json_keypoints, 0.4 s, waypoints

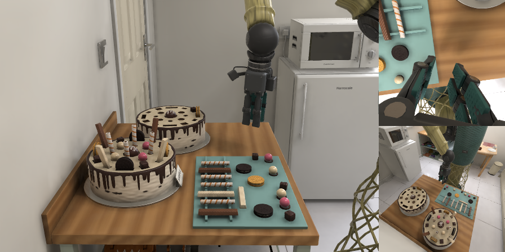R 523 -185 130, 2 -9 -100, -67 -74 5, 35. Base. Camera 1002 799 512, -26 -90 -35, -96 28 -2
{"arm": {"points": [520.0, -173.5, 249.3, 541.1, -164.4, 128.4, 504.8, -205.0, 131.3]}, "base": [0.0, 0.0, 0.000]}

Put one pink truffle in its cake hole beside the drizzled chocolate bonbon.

{"arm": {"points": [497.6, -130.0, 188.9, 512.6, -106.5, 69.0, 482.7, -152.2, 68.7]}}
